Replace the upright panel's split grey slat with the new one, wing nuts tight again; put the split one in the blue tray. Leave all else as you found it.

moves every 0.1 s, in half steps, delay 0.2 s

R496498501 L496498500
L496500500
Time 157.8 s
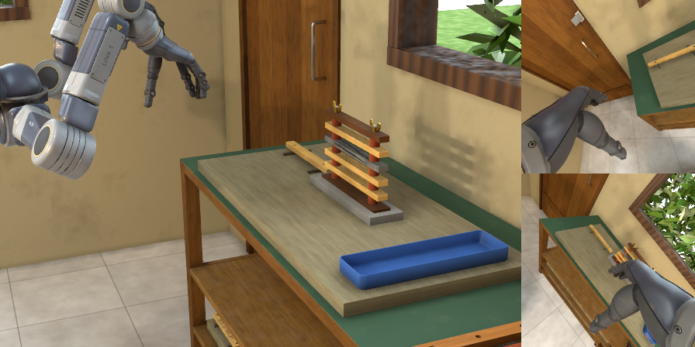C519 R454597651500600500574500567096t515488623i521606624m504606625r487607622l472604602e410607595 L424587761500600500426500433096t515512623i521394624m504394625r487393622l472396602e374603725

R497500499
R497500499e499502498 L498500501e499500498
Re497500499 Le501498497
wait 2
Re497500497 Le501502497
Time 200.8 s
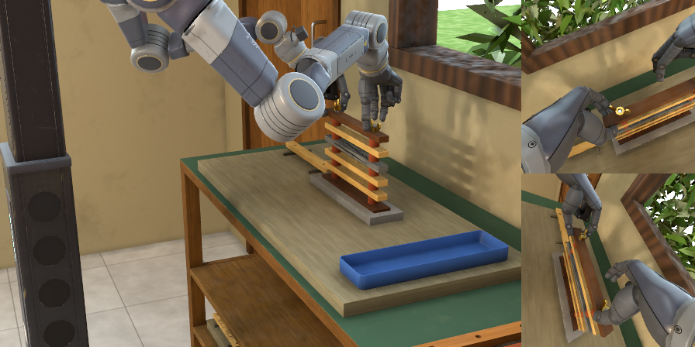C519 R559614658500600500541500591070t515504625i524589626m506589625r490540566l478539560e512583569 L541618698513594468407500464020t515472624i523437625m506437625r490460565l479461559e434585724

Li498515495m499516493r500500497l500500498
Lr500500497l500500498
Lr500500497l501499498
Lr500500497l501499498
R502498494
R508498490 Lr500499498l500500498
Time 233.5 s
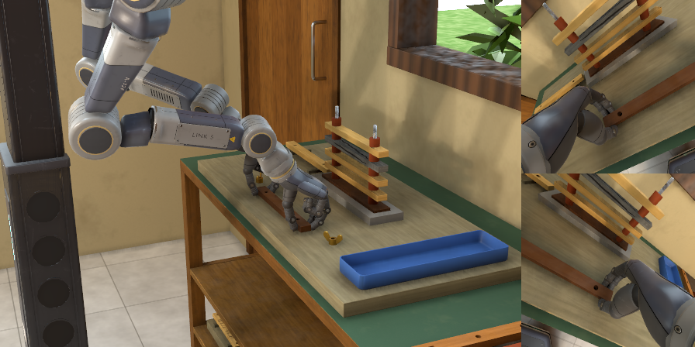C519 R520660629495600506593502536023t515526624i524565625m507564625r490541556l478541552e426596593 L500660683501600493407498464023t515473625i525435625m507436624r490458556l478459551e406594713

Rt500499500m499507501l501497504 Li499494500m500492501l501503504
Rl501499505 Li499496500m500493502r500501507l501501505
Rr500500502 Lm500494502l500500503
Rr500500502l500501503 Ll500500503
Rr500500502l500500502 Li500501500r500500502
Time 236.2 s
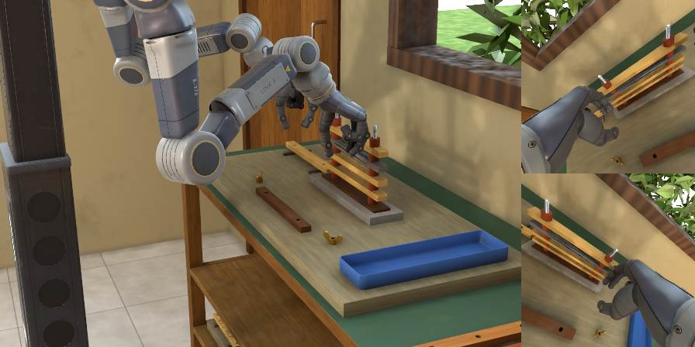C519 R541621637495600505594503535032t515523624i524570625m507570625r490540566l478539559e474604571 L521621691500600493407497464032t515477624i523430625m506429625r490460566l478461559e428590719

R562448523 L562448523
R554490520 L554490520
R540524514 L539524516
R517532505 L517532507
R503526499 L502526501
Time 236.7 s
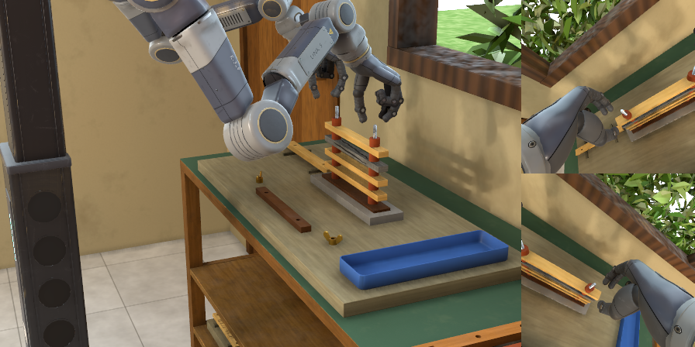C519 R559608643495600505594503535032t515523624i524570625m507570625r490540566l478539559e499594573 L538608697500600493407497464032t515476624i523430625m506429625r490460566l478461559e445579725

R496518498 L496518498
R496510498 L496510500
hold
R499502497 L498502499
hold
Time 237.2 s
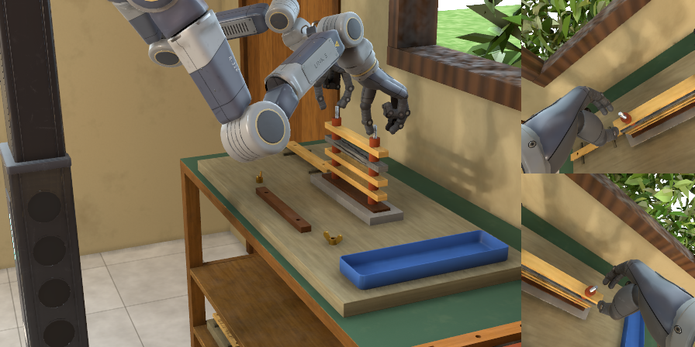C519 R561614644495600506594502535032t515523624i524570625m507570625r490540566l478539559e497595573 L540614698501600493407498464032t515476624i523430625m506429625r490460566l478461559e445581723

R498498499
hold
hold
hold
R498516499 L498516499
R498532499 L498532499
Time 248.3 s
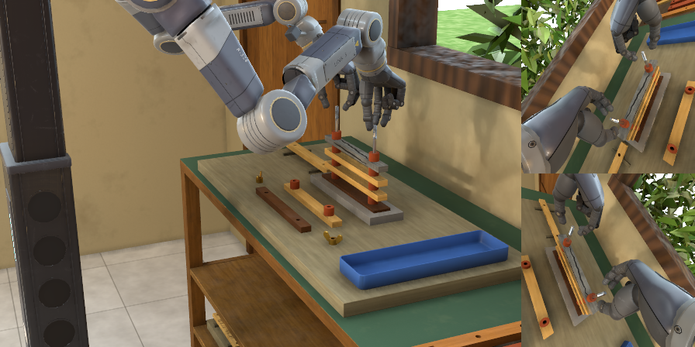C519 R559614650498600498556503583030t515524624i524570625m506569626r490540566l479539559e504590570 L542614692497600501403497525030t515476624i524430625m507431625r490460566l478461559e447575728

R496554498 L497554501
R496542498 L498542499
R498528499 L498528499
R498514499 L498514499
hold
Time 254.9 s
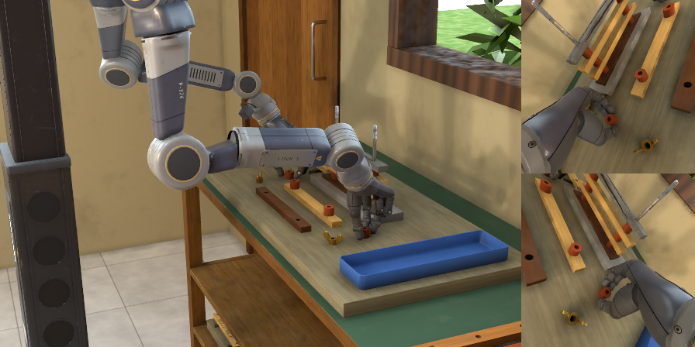C519 R551660619503600500556498583027t515526624i524568625m506567626r489542557l478541552e465605569 L516660710497600503403497525027t515475624i524433625m507433625r490458558l479459552e417592717

Rr500501504l500500503 Lr500500504l500500503
Rr500500502l500500502 Lr500500502l500500502
Rr500500502 Lr500500502l500500502
hold
Rr500500501l501500501 Lr500501501
R498496499r500499501 L498496499r500501501
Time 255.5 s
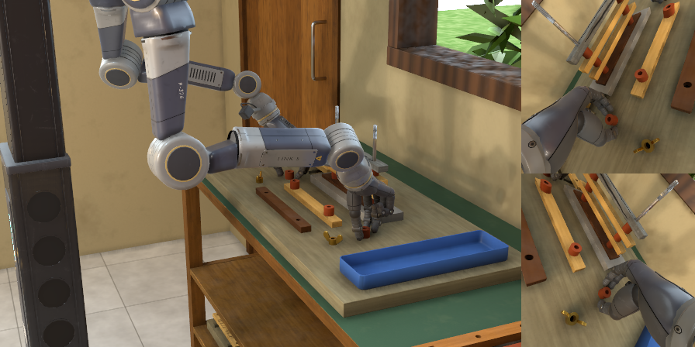C519 R551660619503600500556498583030t515524624i523569625m506570626r490541564l478540558e465605569 L516660710497600503403497525030t515476624i524431625m507431625r490459564l478461559e417592717

R498476499 L498480499
R499452497r500499501l500499501 L499462502500498500500t500501500i500499500m500499500r500500501
R499428497 L505458515500490500500r500500501
R498408499e518496483 L513462531500482500500
R498396499 L520474545498474499500
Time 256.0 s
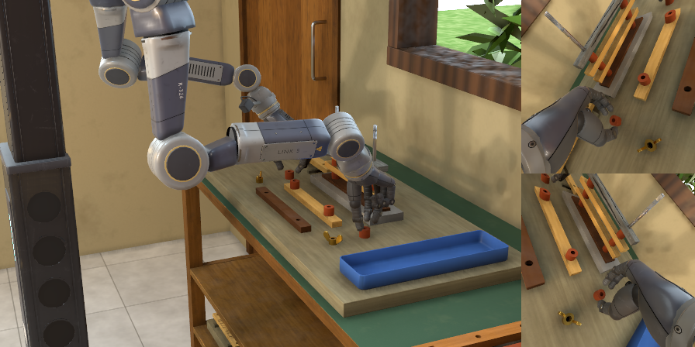C519 R551653619503600500556498583030t515524624i523569625m506570626r490540566l479539559e465605569 L516655711497600503403497524031t515476624i524430625m507430625r490460566l478461559e416592718

R498394499t500499500i500501500 L524484553498468499500
R498396510 L525490556500468500500
R498402525499502502500 L526490556501468498500e525490513
R497418549499514502500 L526490558501466498500
R499436571501528503500 L524490557500466500500
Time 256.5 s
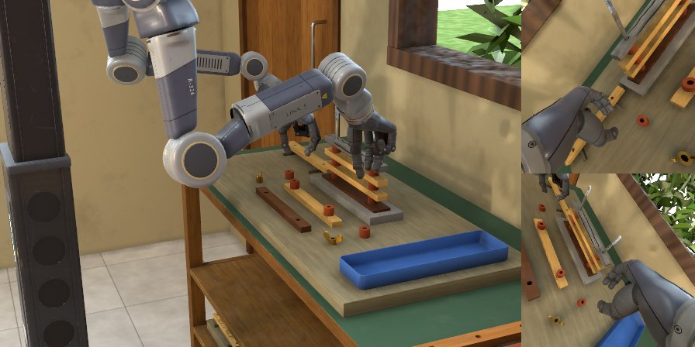C519 R551625620504600500556498583031t515524624i523570625m506570626r490540566l478539560e472603564 L522649724497600501400497498032t514476624i524430625m507430625r490460566l478461559e420591719

R498450588501534503500 L522490552498470499500
R499460597501536503500 L521490548499472497500
R498464599501536503500 L516494535501480498500
R498464599501534503500e583458560 L509496521502488501500
R498464599501534503500 L502496510500494500500
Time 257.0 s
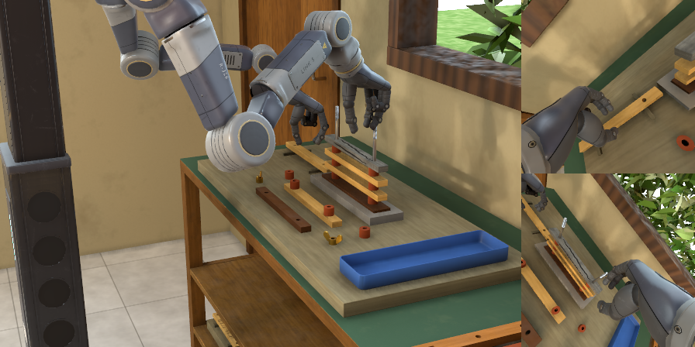C519 R551610642501600499576500565032t515523624i523570625m506570626r490540566l478539560e491598567 L529647739497600499405497469032t514476624i524430625m507430625r490460566l478461559e427588722

R498470594501534503500 L500496504501496498500
R498496584501530503500
R498528566501524503500 L498498499
R497562538502514501500
R496582514
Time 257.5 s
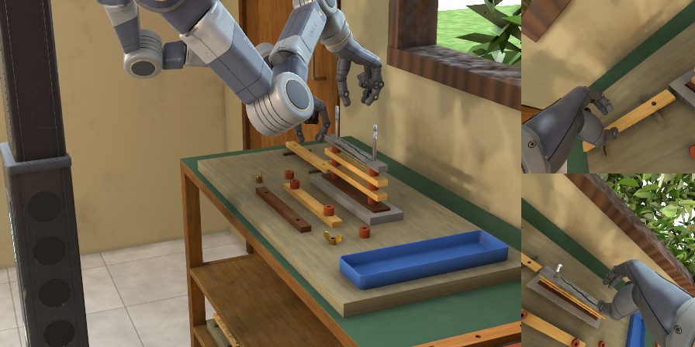C519 R551605667498600498592503540032t515523624i523570625m506570626r490540566l478539560e508587587 L530647741498600499406498465032t514476624i524430625m507430625r490460566l478461559e429588722

R498568499
R500542496
R500522496e499502493
R499512497
R499506497
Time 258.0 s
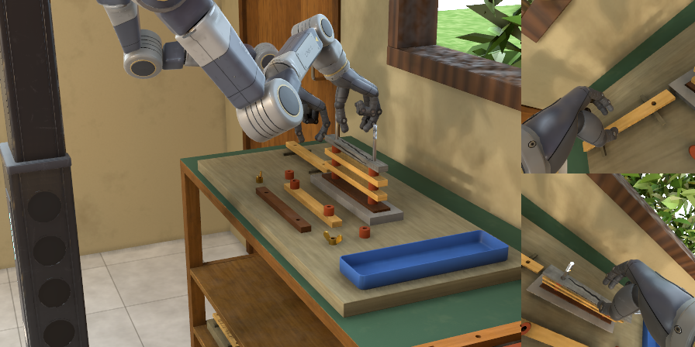C519 R551621671497600499593503536032t515523624i523570625m506570626r490540566l478539560e504590589 L530647741498600499406498465032t514476624i524430625m507430625r490460566l478461559e429588722

hold
hold
hold
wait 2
R499516497 L495516496500498500500
R499532497 L493532495
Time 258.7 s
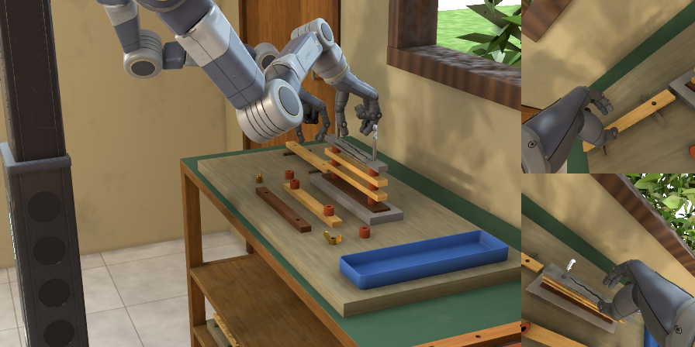C519 R551622671498600499593502536032t515523624i523570625m506570626r490540566l478539560e504590588 L530647741498600499406498465032t514476624i524430625m507430625r490460566l478461559e429587722

R497540497 L496538494
R497538497 L498536495
R499532497 L497532497
R499524497 L496524498
R498512499
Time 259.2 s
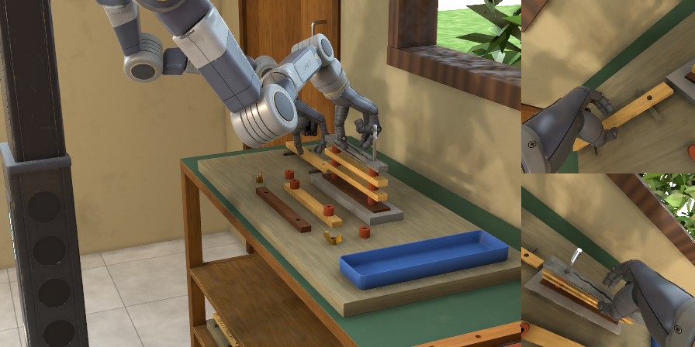C519 R551631671498600499593503536032t515523624i523570625m506570626r490540566l478539560e501592588 L529656741498600499407497464032t514476624i524430625m507430625r490460566l478461559e429589720

L499500497
R499498497
Rt500504500i500496500m500495500 Lt501496500i500503500m500504500
Rt500505500i500495500m500494500 Lt501495500i500504500m500505500
Ri500495500m500494500 Lm500505500
Rt500504500i500495500m500494499 Lt500496500i500504500m500505500
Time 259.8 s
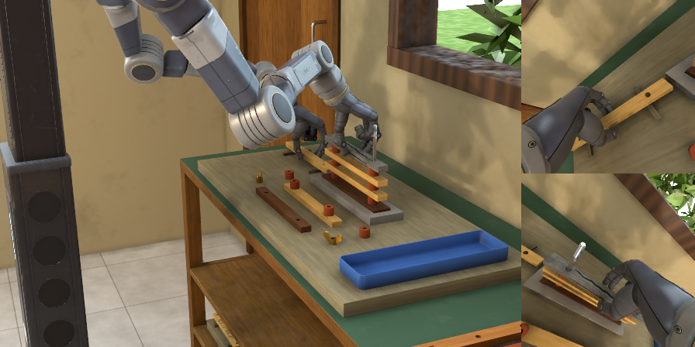C519 R551634671498600499593502536030t515524624i523570625m506569626r490540566l478539560e500592588 L529658741498600499407498464031t515476624i524430625m507430625r490460566l478461559e430590719

Rt500499500i500495500m500499499 Lt500497500i500504500m500505500
Ri500495500 Lt500501500m499500500
Rt500504499i500498499m500497499
Rt501512497i499496498m500494498r500501498l501501498 Lt500493498m499504498r500500499
R497500497t501518495i499494497m500492497r500500497 Lt501485496i499504498m500508497r500500497l501500498
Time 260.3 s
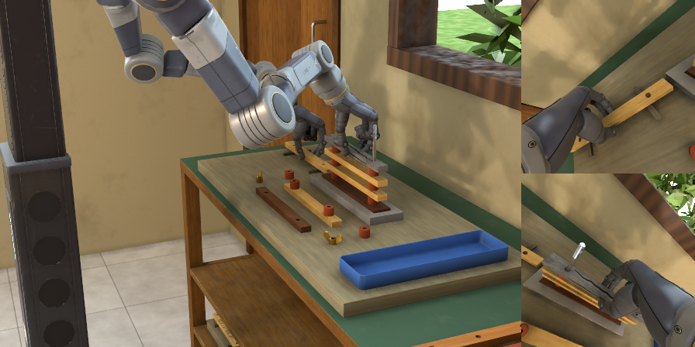C519 R551634671498600499593502536022t515526625i524563626m506564625r490540566l478539560e500592588 L529658741498600499407498464022t515473625i524436625m507436626r490460566l478461559e430590719

Rt501518495i499492498m500491497l501501497 Lt502481495i499506498m500510497
Ri499492498r500500497 Li499507498r500500497l501499497
Rr500500497l500500498 L499498497r500500497
Rl500500498 Lt501484495r500500497l500500498
Rm499491496r500500497l500500498 Lr500500497l500500498
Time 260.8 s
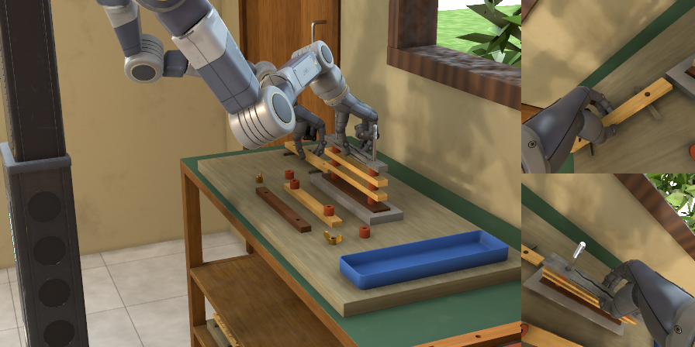C519 R551634671498600499593502536019t515529624i524563625m506563625r490540563l479540557e500592587 L529658741498600499407498464019t516470624i523436625m506436626r490460563l479460557e430590719

hold
R499498497r500501497l500501498 Lr500500497l500499498
R499488497 L499488497
R499476497 L499474497e500490511
R499460497r500501498l500501498 L498458499m500509496r500499498l500499498e498488516
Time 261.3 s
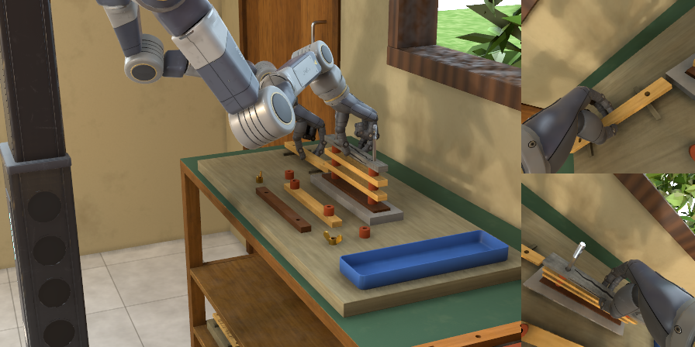C519 R551634671498600499593503536019t515529624i524563625m506563625r490541559l478540554e500592587 L529658741498600499407498464019t516470624i524436625m506437626r490460559l479459554e430590719

R496450498 L496448498
R497444497 L497440497
R499440497r499501499 L499440497r499499499l500500499
R499438497e524478510 L501450498499500502500
R499442497e524478510 L499464497
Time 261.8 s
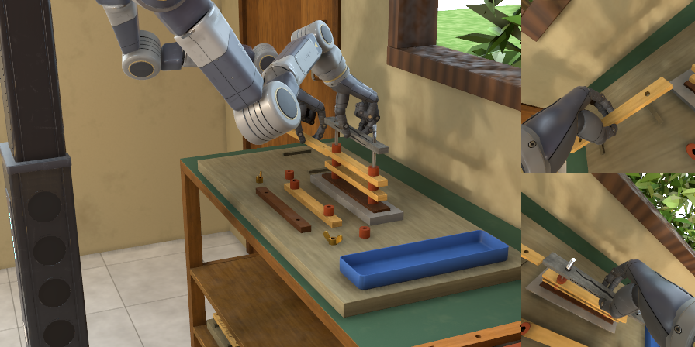C519 R551622671498600499593502536019t515529624i524563625m506563625r490542556l478542551e503591588 L529645741498600499407498464019t516470624i524436625m507437626r490459557l478458552e428588722

R499454497e520482510 L499476497
R498466499 L499486497
R497478497 L499492497
R499486497 L499494497
R499492497
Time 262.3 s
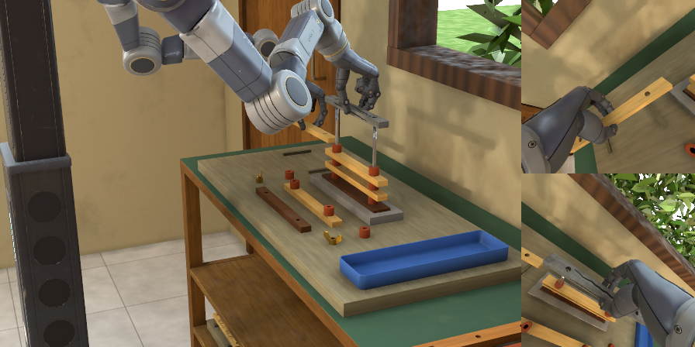C519 R551609671498600499593502536019t515529624i523563625m506563625r490542556l478542551e507586590 L529638741497600499407497464019t516470624i524436625m507437626r490458556l478458551e428586724

hold
hold
R499498497
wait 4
R498498495
hold
hold
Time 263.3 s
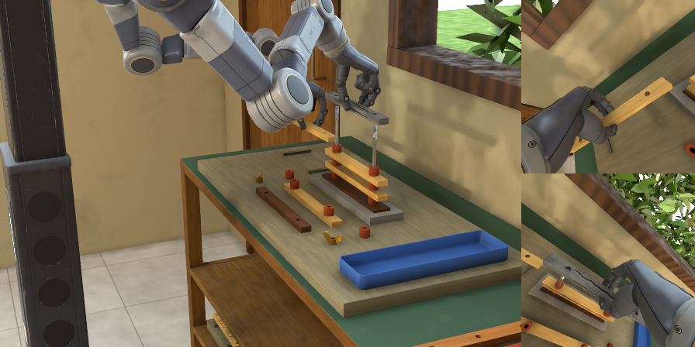C519 R551608671498600499593502536019t515529624i523563625m506563625r490542556l478542551e508586591 L529638741497600499407497464019t516470624i524436625m507437626r490458556l478458551e428586724

R499498497
hold
R499494497
R499476497
R499458493500502500500
R502448479500508500500
R507450462500514500500 Lt500485496m499510496r500499500
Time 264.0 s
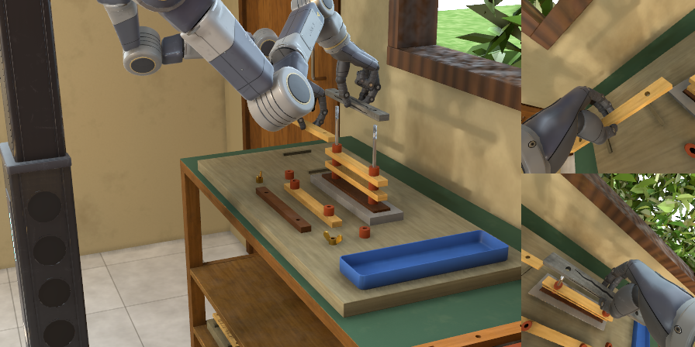C519 R551605671498600499593502536019t515529624i523563625m506563625r490542556l478542551e508585591 L529638741497600499407497464019t516470624i524436625m507437626r490458556l478458551e428586724

R512472449500524500500
R513496443500532500500 L497494497
R513516436500534500500 L497476497
R516526431500536500500e486518470 L499454497
R516528429500536500500 L501426498
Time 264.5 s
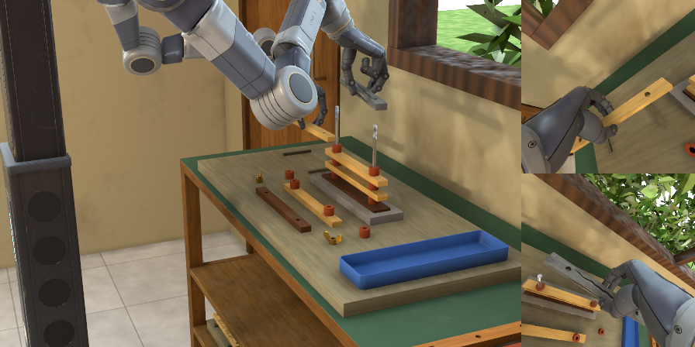C519 R554598659498600500599502516019t515529624i523563625m506563625r490542556l478542551e510584590 L529637741497600499407497464019t515471624i524436625m506437625r490457556l478458551e428586724

R516528429500536500500 L499406497e507470529
R516530429500536500500 L499398491e513464531
R516528429498536499500 L504402480e522466526
R516528429498536499500 L514424450e531476515
R516528429500536500500 L523450423500502500500e540486503
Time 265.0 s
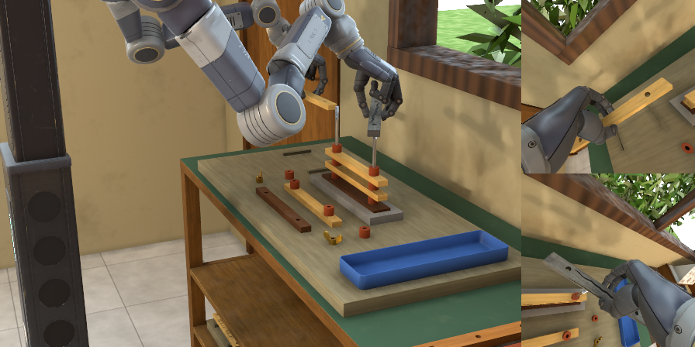C519 R559606640498600501598502482019t515529624i523563625m506563625r490542556l478542551e504590582 L530615740497600499407497464019t515471624i524436625m506437625r490457556l478458551e429580730

R519528428500534500500 L528476406501502498500e544494492
R519528428500534500500 L529494399
R516530429500536500500 L528502397
R514530430498536499500 L528502397500502500500
R514528430498536499500 L529502397501502498500e556496474
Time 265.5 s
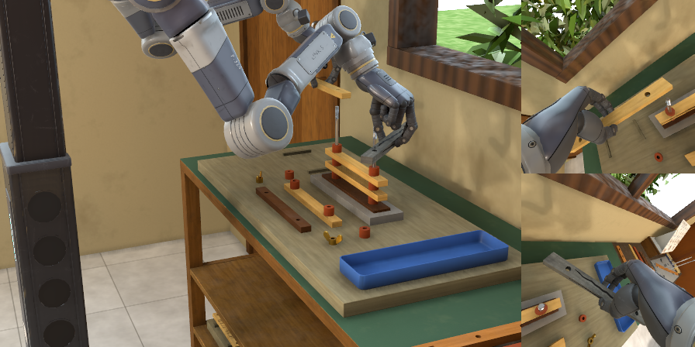C519 R564614621498600502587503451019t515529624i523563625m506563625r490542556l478542551e499594576 L537606718498600499406498465019t515471624i524436625m506437625r490457556l478458551e439577730

R516528431500536500500t502516496m500490496r500501500 L529502399e559492472
R516528429500536500500 L529502399501502498500e561492467
R516528429500536500500 L528502401e561492462
R516528431501536498500 L526502405e558490459
R514530434499534497500 L524502410501502498500e554490458
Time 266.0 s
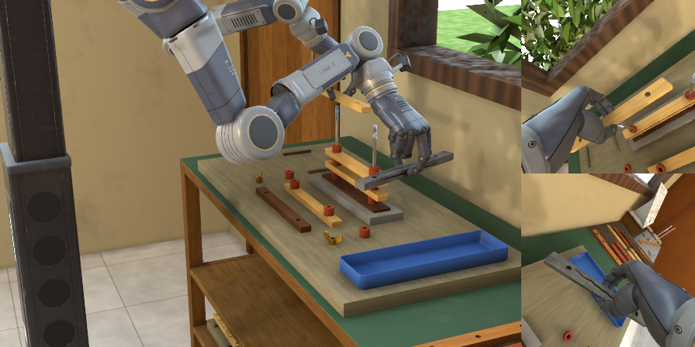C519 R569623602498600502565502424019t516528624i523563625m506562625r490543556l478542551e495596573 L545607690499600500406499466019t515471624i524436625m506437625r490457556l478458551e454577722

R513534443498534499500 L516500435
R512542451500534500500 L509498463
R509560463500522500500 L505498483
R504572474 L502500490
R499558487 L499498493
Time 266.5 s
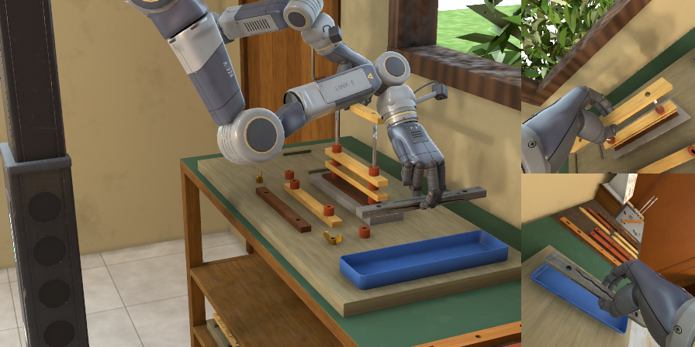C519 R573633586500600502538502408019t516528624i523563625m506562625r490543556l478542551e495596572 L551608672499600501406500467019t515471624i524436625m506437625r490457556l478458551e466575713

R498536495
R496520498
R497510501
R497504501
Rt500516495
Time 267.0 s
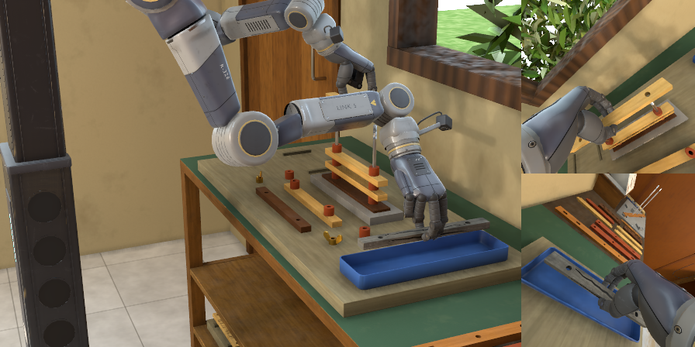C519 R573646583499600502537502407019t516528624i523563625m506562625r490543556l478542551e493597572 L551608671499600501406500467019t515471624i524436625m506437625r490457556l478458551e467575712

R497498501
R497498501
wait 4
R497498503 L497498501
hold
hold
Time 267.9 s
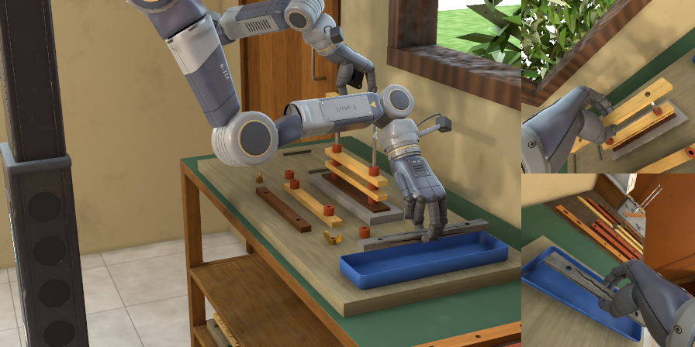C519 R573646584499600502537502407019t516528624i523563625m506562625r490543556l478542551e493597572 L551608671499600501406500467019t515471624i524436625m506437625r490457556l478458551e467575712

hold
R497510501503498499500 L497502503
R498524504503496499500 L498506504500498500500
R497532503 L499510502
R497532501e505496498 L498512499i500505498m499510495
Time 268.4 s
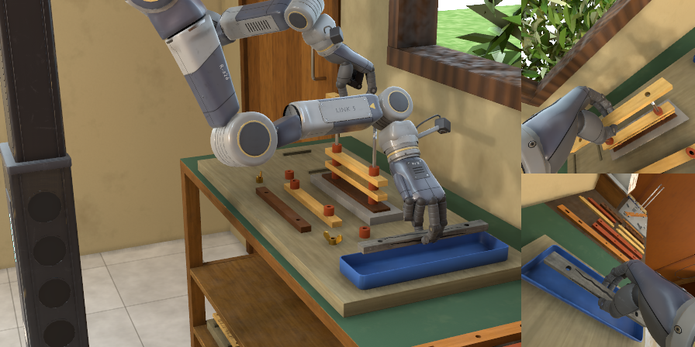C519 R573648584500600503538503408019t516528624i523563625m506562625r490543556l478542551e492598572 L551609671499600501406500467019t515471624i524436625m506437625r490457556l478458551e466575712

R498530499 L496514500
R498526499 L496512500
R497522501 L497508501
R497516501
hold
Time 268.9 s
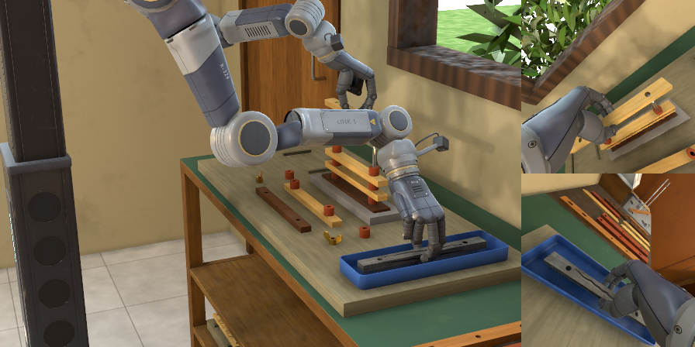C519 R573657585500600503539503408019t516528624i523563625m506562625r490543556l478542551e492598572 L551612671499600501406499466019t515471624i524436624m506437625r490457556l478458551e465576711

R498500499
hold
hold
R497498501t499512497i499494498m500493497 L497514501
Rt500504499i500498499m500498499 L497532501
R497490501t500499500i500501500m500501500 L497542501499500502500
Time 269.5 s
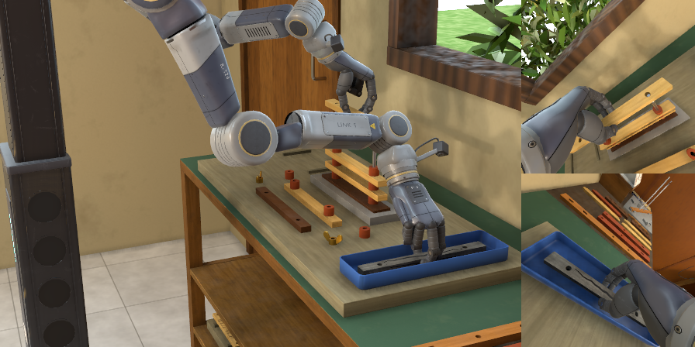C519 R573659584500600503539503408019t516528624i523563625m506562625r490543556l478542551e492598573 L551612671499600501406499466019t515471624i524436624m506437625r490457556l478458551e465576711

R497480501 L497546501e493510495
R498472499t500499500i500502500m500502500 L498546499e495508496
R498466499t500498500i500503500m500503500 L497546501
R496456498t500495500i500506500m500506500r500499502l500499501 L496544500
R496450498t500497500r500497503l501498503 L496540498497500501500
